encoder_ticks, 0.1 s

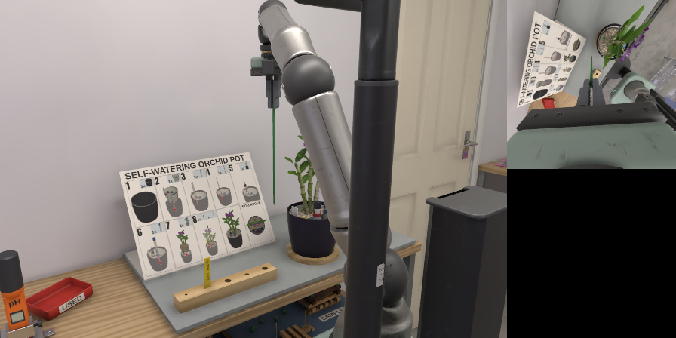R joints -33 21 -67 61 20 110 -151, 482 -80 456, -1 0 -100, -82 -57 0, 5. Torso joints 504. Base. Camera -413 547 562, 82 -51 -25, -53 -85 -2
1673,2282,1283,2742,2276,3299,334,5,504,0,0,2048

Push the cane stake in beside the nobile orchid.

1768,2279,1330,2745,2263,3281,279,4,505,0,0,2048
